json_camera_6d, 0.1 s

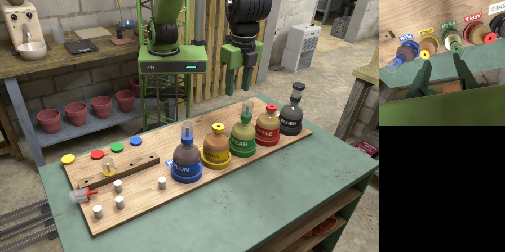R 138 -100 841, -2 82 57, 84 -30 45, 50. Base. Camera 638, 2 -82 -58
{"arm": {"position": [0.138, -0.100, 0.841], "rotation": [-0.542, -0.485, 0.686, 0.840, -0.297, 0.454], "gripper": 0.050}, "base": [0.000, 0.000, 0.000]}

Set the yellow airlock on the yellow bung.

{"arm": {"position": [0.086, -0.084, 0.829], "rotation": [-0.542, -0.486, 0.686, 0.840, -0.296, 0.454], "gripper": 0.050}, "base": [0.000, 0.000, 0.000]}
